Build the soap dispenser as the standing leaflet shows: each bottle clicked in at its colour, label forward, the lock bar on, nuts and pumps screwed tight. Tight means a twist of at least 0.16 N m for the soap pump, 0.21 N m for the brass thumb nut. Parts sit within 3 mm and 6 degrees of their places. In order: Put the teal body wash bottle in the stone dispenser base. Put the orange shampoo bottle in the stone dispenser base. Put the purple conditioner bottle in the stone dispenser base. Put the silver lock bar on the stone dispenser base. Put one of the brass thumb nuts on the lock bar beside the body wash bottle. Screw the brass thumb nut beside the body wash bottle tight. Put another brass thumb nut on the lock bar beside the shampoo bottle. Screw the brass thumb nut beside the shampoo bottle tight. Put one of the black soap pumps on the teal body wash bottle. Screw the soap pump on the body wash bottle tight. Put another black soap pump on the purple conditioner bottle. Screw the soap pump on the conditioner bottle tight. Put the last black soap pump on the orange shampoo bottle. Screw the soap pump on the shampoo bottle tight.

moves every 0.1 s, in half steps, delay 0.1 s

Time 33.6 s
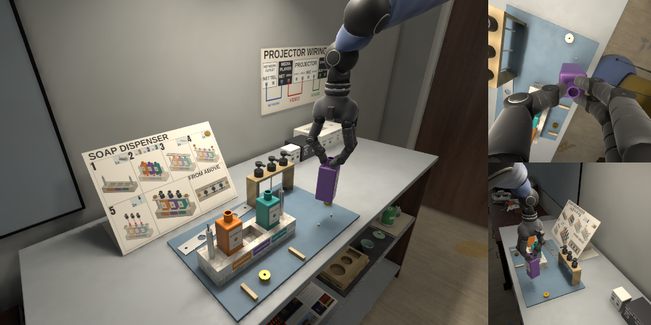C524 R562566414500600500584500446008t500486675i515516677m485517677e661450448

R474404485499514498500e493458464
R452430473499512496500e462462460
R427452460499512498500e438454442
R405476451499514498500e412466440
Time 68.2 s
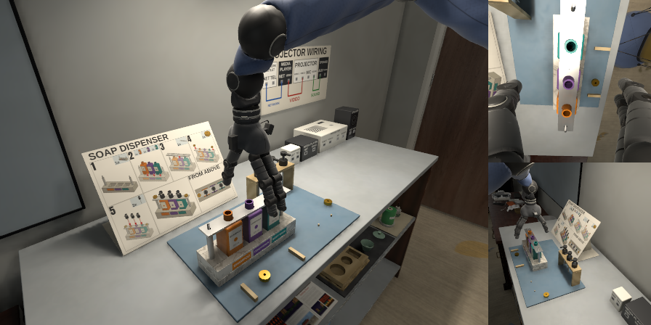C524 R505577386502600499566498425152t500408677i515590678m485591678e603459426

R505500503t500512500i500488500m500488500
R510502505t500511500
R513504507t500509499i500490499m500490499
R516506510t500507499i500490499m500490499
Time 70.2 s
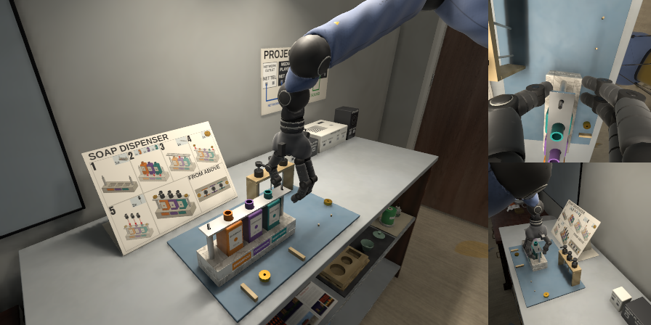C524 R535591408501600500571499429045t500462677i515528678m485529678e628462445

R538514526502496499500t500506498i500494498m500493498
R538514526t500511498i500492498m500491498
R536514526500498500500t500504501i500501501m500501501
R537516524500496500500t500502501
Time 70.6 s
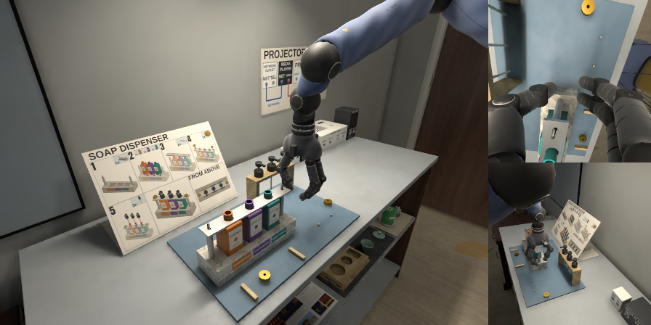C524 R544594414501600500573500431031t500469675i515522676m485522677e635464449

R538516526t500498501i500504501m500504501
R536514526502496499500t500503500i500502500m500502500e535508516
R538514526i500501500e534506514
R537516524500498500500m500501500e535510516
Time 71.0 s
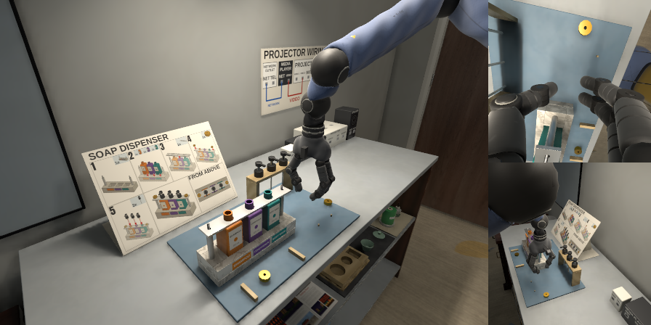C524 R552598420500600501575500434035t500469676i515527678m485526678e644466453

R535516525500498500500
R537516524500496500500
R535514525
R532514521502498499500
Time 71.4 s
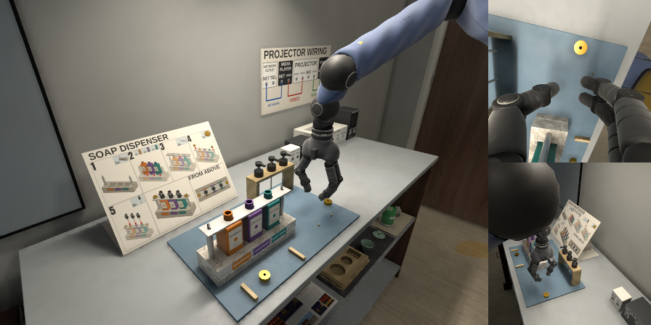C524 R560602426500600500576500435033t500471676i515527678m485527678e652468457

R529514520502498499500
R526514517
R524512516500498500500
R522510516e521506506
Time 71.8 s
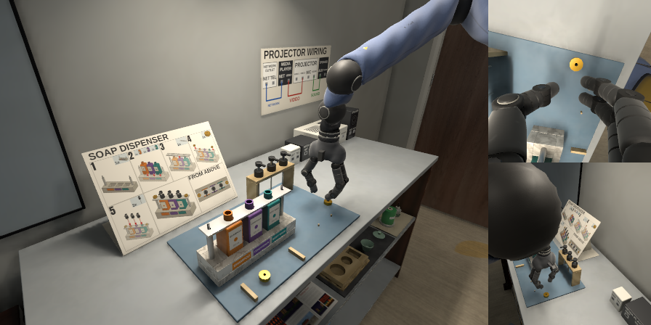C524 R567606431500600500577500436033t500471676i515527678m485527678e658470460

R519510515
R518510511502498499500
R516512510
R513510507
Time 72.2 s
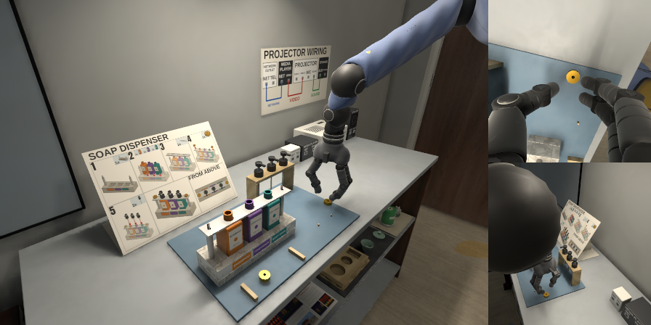C524 R571609434500600501578500437033t500471676i515527678m485527678e663471461

R510510505
R508510504
R503510501
R501506497
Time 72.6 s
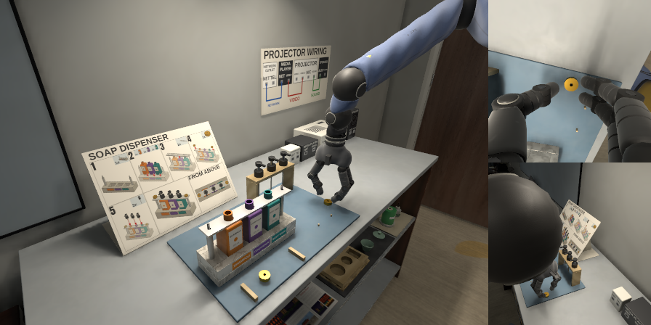C524 R573612436500600501578500437033t500471676i515527678m485527678e665473462

hold
hold
R499498498
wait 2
R497498497
hold
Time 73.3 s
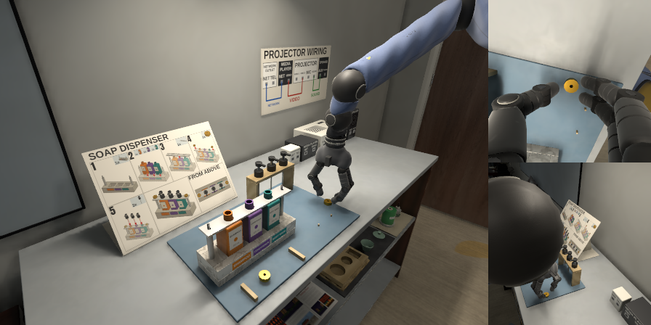C524 R573612436500600501578500437033t500471676i515527678m485527678e664474462

hold
hold
R499506496
R499512496500498500500
R499516496
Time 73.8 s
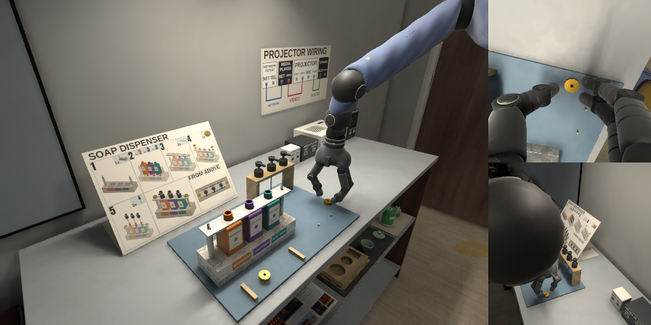C524 R573613436500600501578500437033t500471676i515527678m485527678e664474462

R499514498
R499512498
R499508498
R499504496
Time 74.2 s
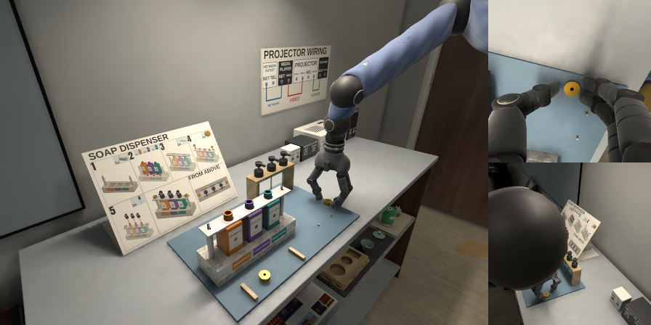C524 R573617436500600501578500438033t500471676i515527678m485527678e663477463

R501502496
hold
R499498498
Rt500504500i500496500m500497500
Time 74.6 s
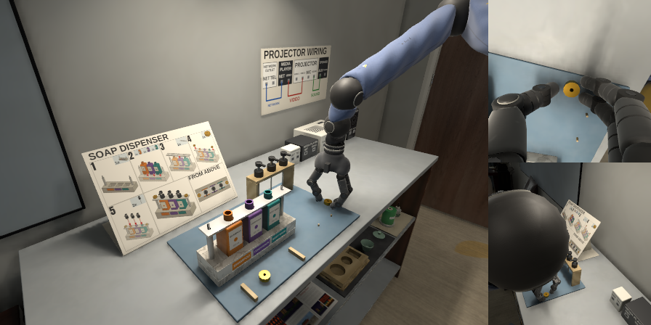C524 R573618436500600501578500438033t500471676i515527678m485527678e663478464

Rm500496500
Rt500504500i500495500
Rt500504500i500496500m500496500
Rt500504500i500496500m500496500
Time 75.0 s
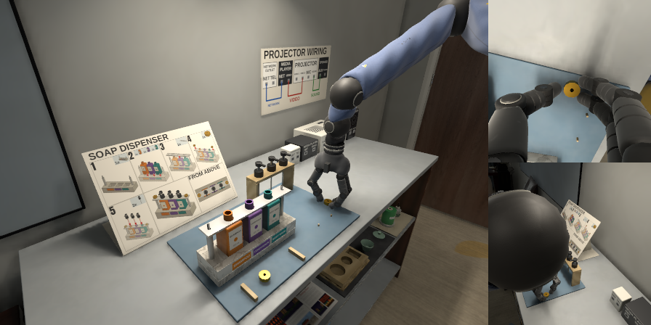C524 R573618436500600501578500438025t500475676i515523678m485523678e662478464

Rt500504500i500495500m500496500
Rt500504500m500496500
Rt500502499i500499499m500499499
Rt500508497i500495498m500495498
Rt500513494i500490496m500491496
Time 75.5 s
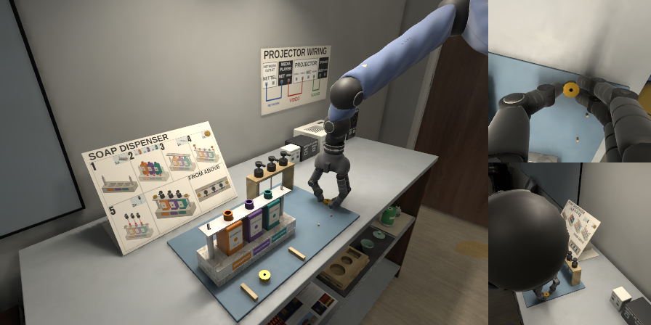C524 R573618436500600501578500438020t500478677i515520678m485521678e663478464

Rt500515494i500489496m500489496
Ri500489496m500489496
Ri500489496
hold
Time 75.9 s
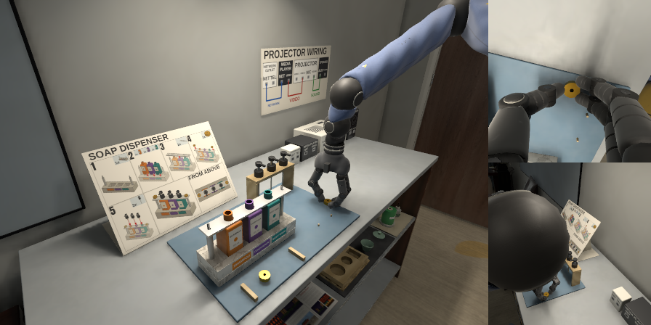C524 R573618436500600501578500438017t500481675i515519677m485520677e662478464

hold
R499478496500494500500e505486494
R493458492500482500500e502470487
R477440482500454500500e489458478
R461434470500428500500e474452471
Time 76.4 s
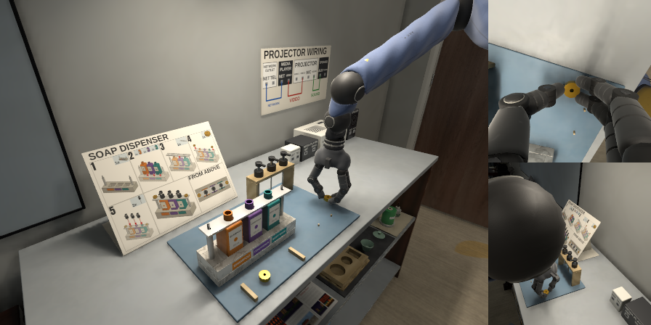C524 R572612435500600501585500447017t500481675i515519677m485520677e663474462

R449434464500412500500e459448463
R445440459499404498500e452450461
R445446459500402500500e452454461
R446452461500402500500e456456460
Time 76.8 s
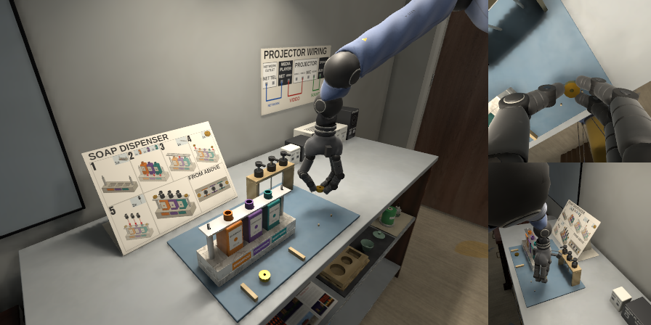C524 R561599427500600501599499512017t500481675i515519677m485520677e654462454

R448454462500402500500e455458458
R447454460500402500500e457458457
R445454459500402500500e456458453
R442454457500402500500e455460449
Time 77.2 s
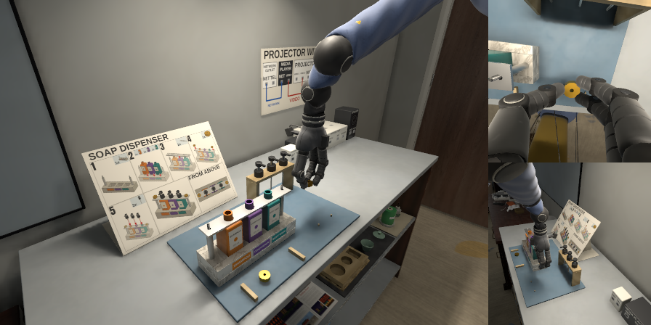C524 R549589419500600501565499576017t500481675i515519677m485520677e644451444

R442454457500402500500e456460447
R440454456500404500500e455462445
R445462459500420500500e456470449
R451470463500436500500e461478456
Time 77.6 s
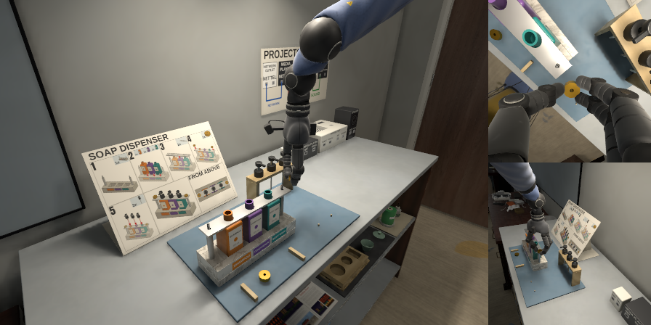C524 R536580410500600501498499600017t500481675i515519677m485520677e633441431

R464486472498456501500e468490472
R475500481498472501500e477502486
R489502491
hold
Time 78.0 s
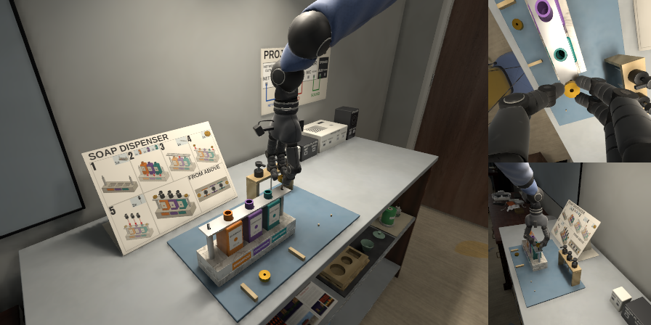C524 R529578406501600500468500595017t500481675i515519677m485520677e626438424

hold
hold
hold
hold
R499502496
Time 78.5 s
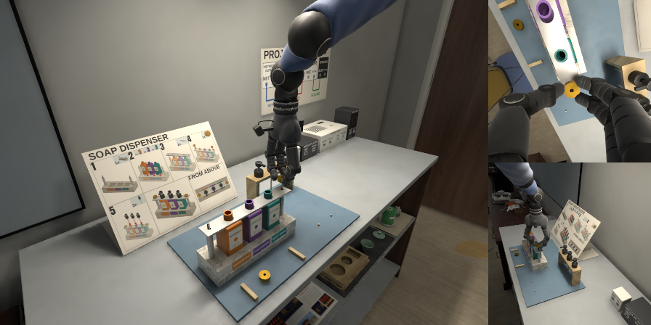C524 R529578406500600500469500595017t500481675i515519677m485520677e626438424

R499506496500498500500
R499508498
R499506498t500512496m500488496
R499506496
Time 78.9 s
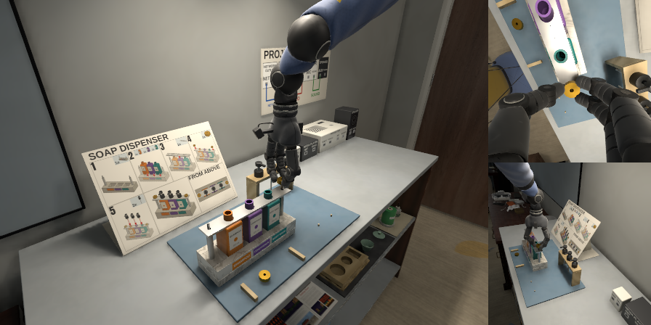C524 R529580406500600500468500595017t500481675i515519677m485520677e625439424

R499508496
R499508498
R499508498
R499508496
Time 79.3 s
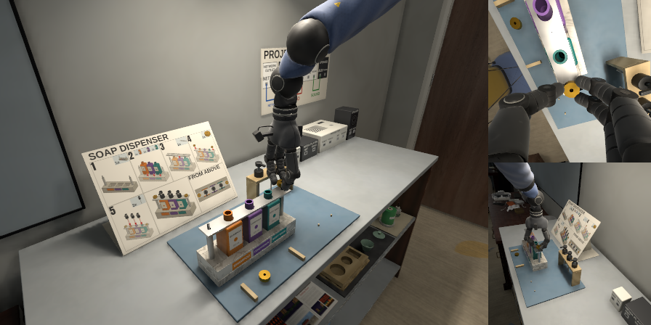C524 R529582406500600500468500595017t500480676i515519677m485519677e625440425

R501506496
R501502497
hold
R499496496
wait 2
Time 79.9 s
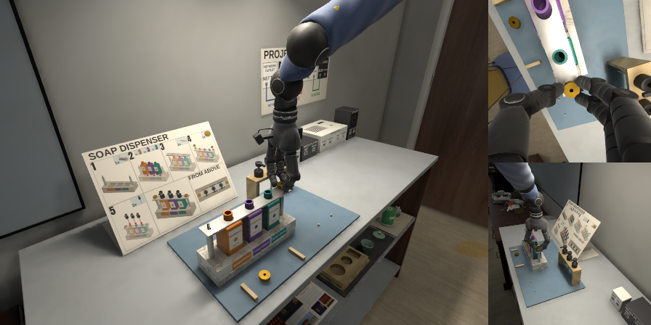C524 R529583406500600500468500595017t500480676i515519677m485520677e624441425

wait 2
R499498496500506500500
R499498496500530500500
R497498497500558500500
R497498497500580500500
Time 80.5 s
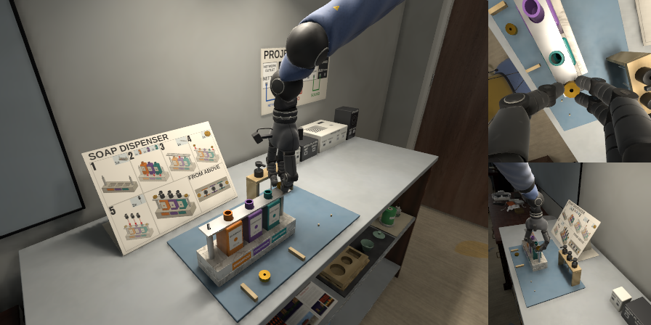C524 R529583406500600500483500599016t500480676i515519677m485520677e624442426

R497498497500594500500
R495498497500598500500e496532527
R496498499499598498500
R497498499499598498500
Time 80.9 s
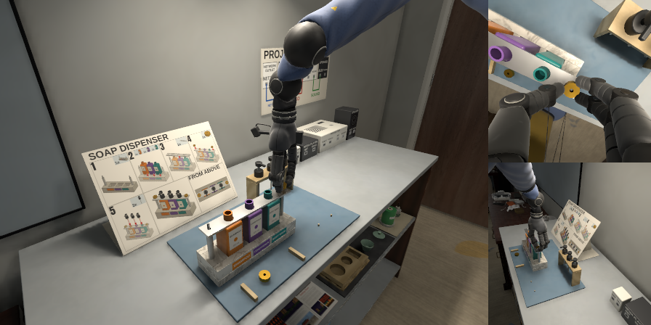C524 R528583406500600500550500587016t500480676i515518677m485520677e624448432

R497498499500598500500
R498498501502598499500e499530523
R498498501502598499500
R498498501500598500500
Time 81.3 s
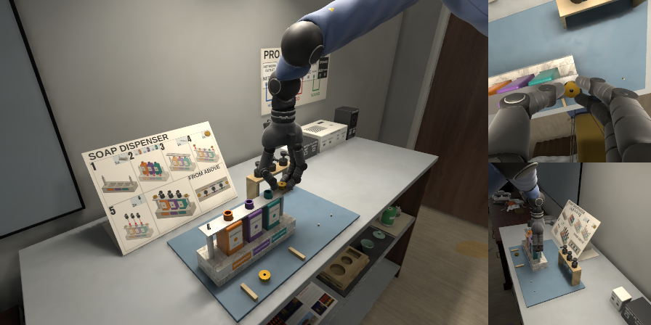C524 R528583406500600500596500529015t500481676i515518677m485519677e625455438

R500498500500598500500e502534525
R500498500500598500500
R500500500500596500500e498530520
R502498499500598500500
